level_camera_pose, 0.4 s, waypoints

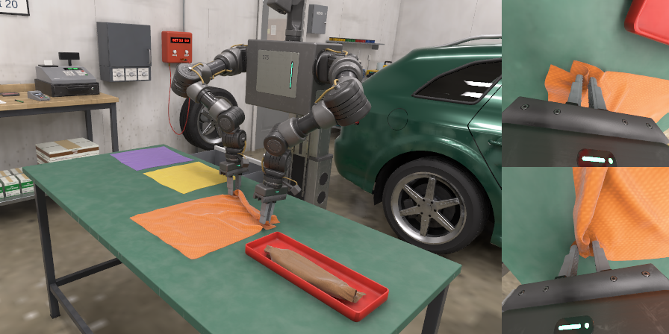R -36 564 1414, 4 100 -4, -72 0 -69, 27. L 75 564 1173, -13 99 -6, -72 -14 -68, 13. Base. Camera 1389, 2 31 95, 100 -5 0
R491641604504600496428500431027 L519641543487599494428486432013 B500500500

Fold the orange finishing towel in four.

R485619610504600496428500431030 L527619551495600505428500431030
